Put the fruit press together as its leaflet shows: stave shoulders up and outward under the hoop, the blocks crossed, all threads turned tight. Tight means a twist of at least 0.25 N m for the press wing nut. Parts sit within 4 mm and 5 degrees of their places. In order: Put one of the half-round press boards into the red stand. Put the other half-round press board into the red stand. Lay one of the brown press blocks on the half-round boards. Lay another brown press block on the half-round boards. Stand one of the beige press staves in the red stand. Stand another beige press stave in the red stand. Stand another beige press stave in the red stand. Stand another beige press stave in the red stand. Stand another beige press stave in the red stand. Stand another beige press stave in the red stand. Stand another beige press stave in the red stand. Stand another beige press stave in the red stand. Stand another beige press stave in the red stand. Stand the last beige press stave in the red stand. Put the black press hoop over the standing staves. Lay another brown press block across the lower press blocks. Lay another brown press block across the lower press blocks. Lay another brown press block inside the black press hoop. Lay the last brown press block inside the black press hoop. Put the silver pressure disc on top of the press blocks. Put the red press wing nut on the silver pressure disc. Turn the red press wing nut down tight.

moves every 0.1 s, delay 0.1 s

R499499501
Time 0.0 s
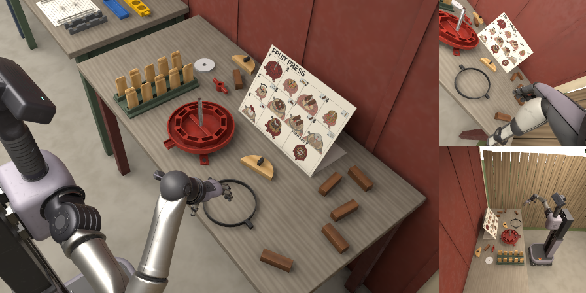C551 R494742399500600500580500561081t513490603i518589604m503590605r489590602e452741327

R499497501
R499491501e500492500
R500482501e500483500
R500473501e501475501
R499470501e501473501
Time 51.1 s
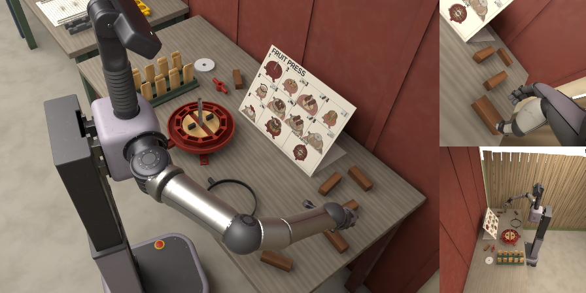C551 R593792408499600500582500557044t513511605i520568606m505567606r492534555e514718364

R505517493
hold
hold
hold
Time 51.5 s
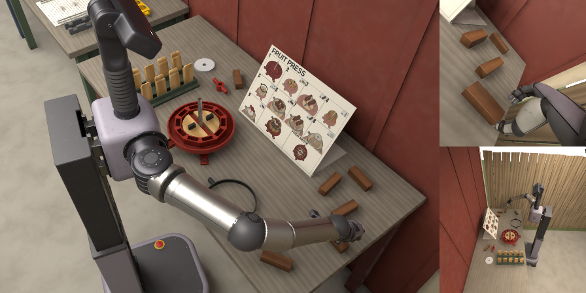C551 R597799403500600500586500551044t513511605i520568606m505567606r492534555e516721367

R499508501t500501500m500499500
R500516501i500498500
R499521501
R499519502
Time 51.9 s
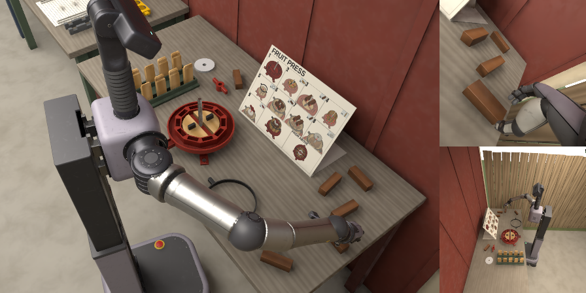C551 R597803403500600500586500551042t513512605i520567606m505566606r492534555e517724368

R499512501
R499505501
hold
hold
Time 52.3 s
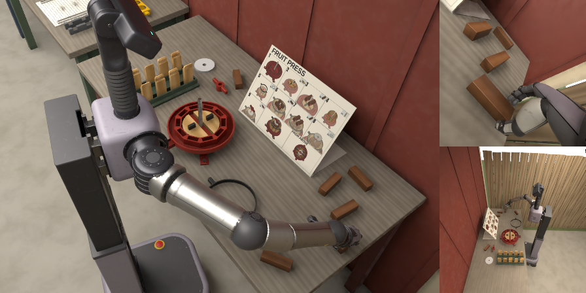C551 R597807403500600500586500551042t513512605i520566606m505566606r492534555e517725370

R499499501
Rt500505500i500494500m500495500
hold
Rt500505500i500494500m500494500
Rt500505500i500494500m500494500
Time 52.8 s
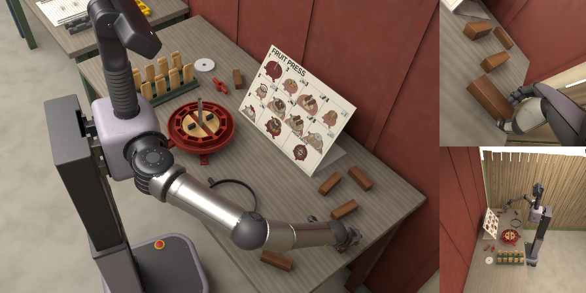C551 R597807403500600500586500551033t513516605i520561606m505562606r492534555e517725370

Rt500505500i500494500m500494500
Rt500505500i500498500m500494500
Rt500505499i500496499m500498499
Rt501514497i499492498m500495498r500500498
Rt502522493i499488496m500491495
Rt502524492i498487496m500489495r500500497
Rt502524492i498486496m500488496
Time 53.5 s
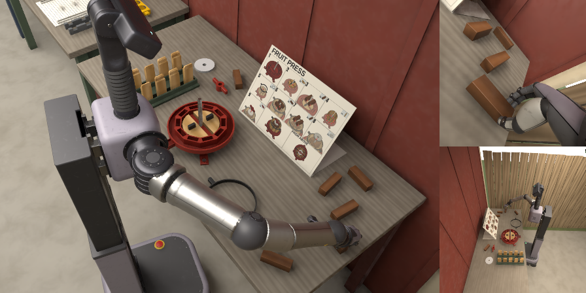C551 R597807403500600500586500551025t513520605i520557605m505557605r492534553e517725370

Rr500500498
Rr500500498
Rr500500498
hold
Rr500501498
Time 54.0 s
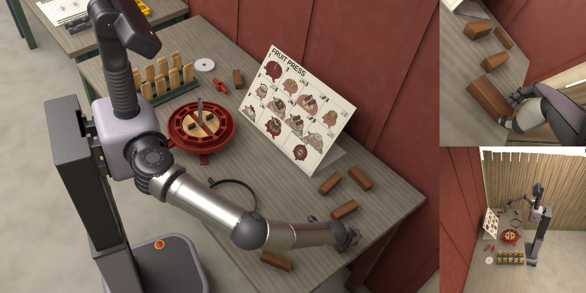C551 R597807403500600500586500551024t513520605i520557606m506557606r492534550e517725370

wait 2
R496484504500498500500r500501498
R492468509501495500500
R483455518501491500500e488480481
R475451527500488500500e485480481
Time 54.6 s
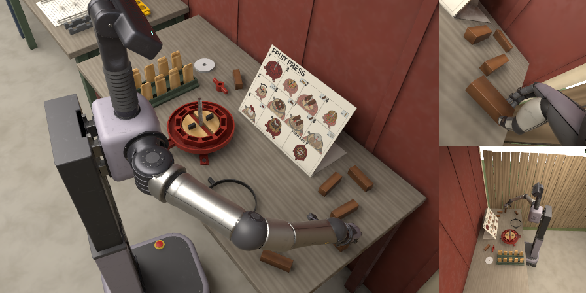C551 R596803404500600500585500553024t513520605i520557606m506557606r491535547e516723368

R469451534500486500500
R466452538500485500500
R465455540500484500500
R464457541500484500500
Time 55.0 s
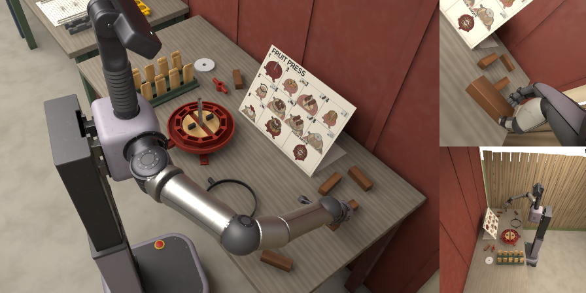C551 R587786415500600500576500565024t513520605i520556606m506557606r491536547e511716362

R463458542500485500500
R463459542500485501500
R462460543500485501500
R462461544500484501500e503489505
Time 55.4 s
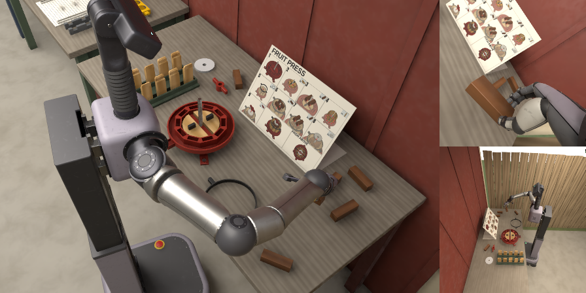C551 R575771429501600500563499578024t513520605i520556606m506557606r491536547e509711360

R462462544500484500500e504490506
R461463544500484500500
R461464544500485500500
R460465545500485501500
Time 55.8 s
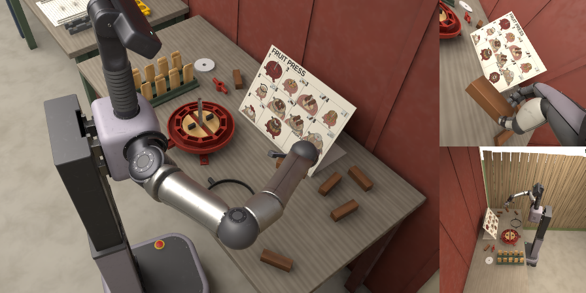C551 R562758444501600500547500589024t513520605i520556606m506557606r491536547e510707362

R460465545500485501500
R460466545500485501500
R460467546500485500500e512482526
R460469546500485500500
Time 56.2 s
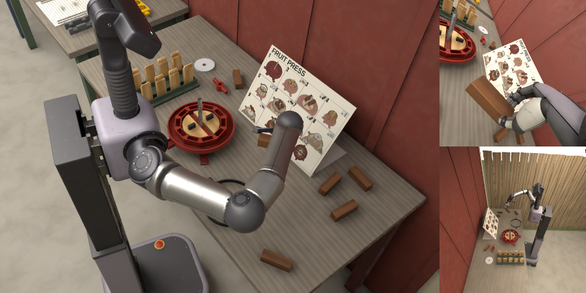C551 R548746459500600500530500595024t513520605i520556606m506557606r491536547e514700369

R459470547500484500500
R459471547500484500500
R458472548501485500500
R458474548501485501500e508484541
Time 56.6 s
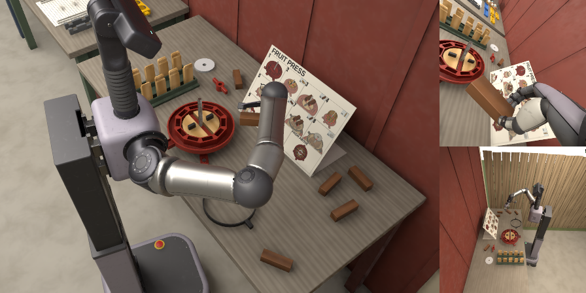C551 R534736476501600499511500599024t513520605i520556606m506557606r491536547e518693380

R457476548501485501500e507486544
R457478549500485501500e505488547
R456480550500485500500e502487550
R455483550500485500500e500490553
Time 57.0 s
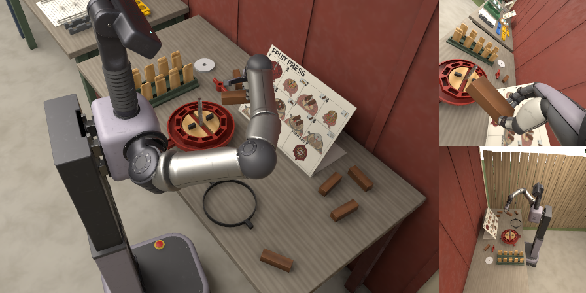C551 R520727492500600500493500600024t513520605i520556606m506557606r491536547e520687395

R455487551501485500500
R455493551501485500500
R455500551501485500500t503524492i499487496m498488495r500501500
R456507550500485500500
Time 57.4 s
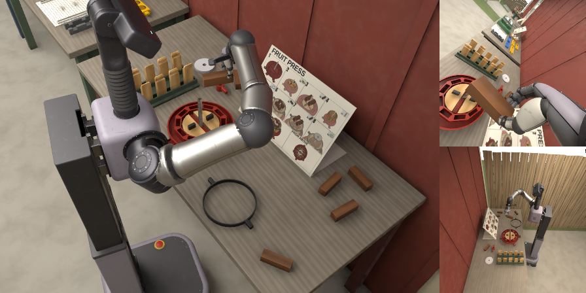C551 R505722510500600500475500597024t513520605i520556606m506557606r491536547e520684414

R458519547500485500500e491514554
R462531542500485500500
R470545533501484500500
R478555524501485500500
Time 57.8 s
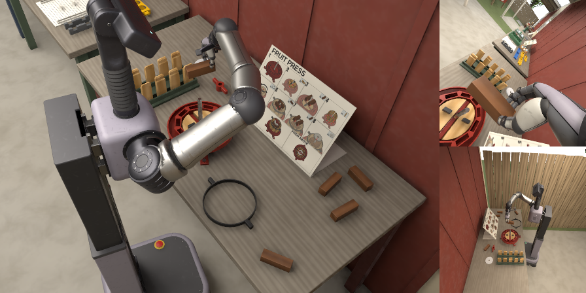C551 R490728527500600499457501590024t513519605i520556606m504556605r491537547e516687434

R487562514501487500500
R492565508501489500500e504539517
R496566503e506540510
R498566501e504535508
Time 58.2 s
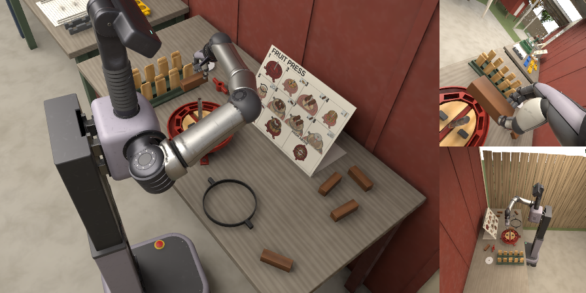C551 R484749533500600500443500582024t513519605i520556606m504556605r491537547e516699444

R499566499500499500500e503533505
R499563499
R499552499
R499538500
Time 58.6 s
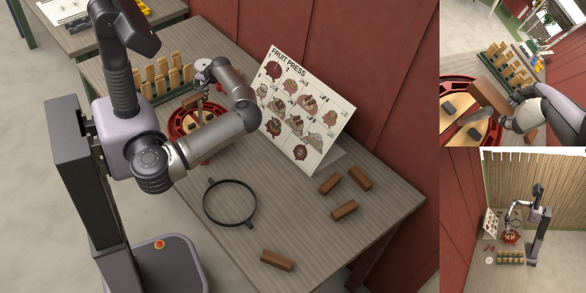C551 R484774534500600500440500580024t514519605i520556606m504556605r491537547e517714447

R499522500
hold
hold
hold
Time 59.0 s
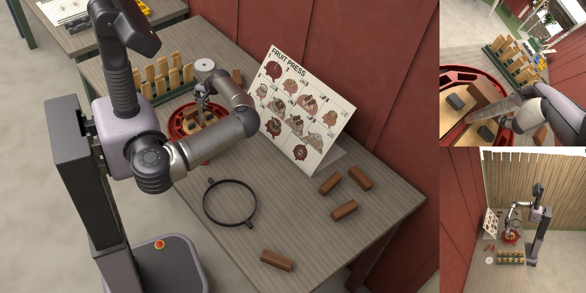C551 R484782534500600500440500580024t514519605i520556606m504556605r491537547e517717448

Rt501524492m501489496
hold
hold
R500499499
